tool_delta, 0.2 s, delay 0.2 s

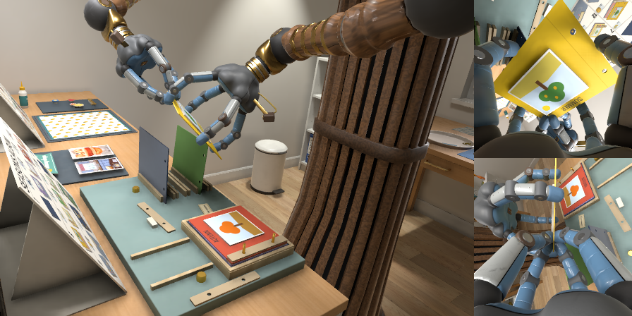R -142 224 903, 71 59 -38, -39 79 48, 1, tips 0 -9 179, 12 1 178, 0 12 178, -10 1 179. L -76 272 846, -70 68 -20, 29 3 -96, 173, tips 0 96 179, 83 0 179, 0 -97 179, -83 0 179. Base. Camera 531, 4 38 92, 100 -10 0

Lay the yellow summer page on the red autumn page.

R500500500500500500512t500490500i508500500m500508500r492500500 L500500500500500500485t500495501i494500501m500509502r508500501 B500500500
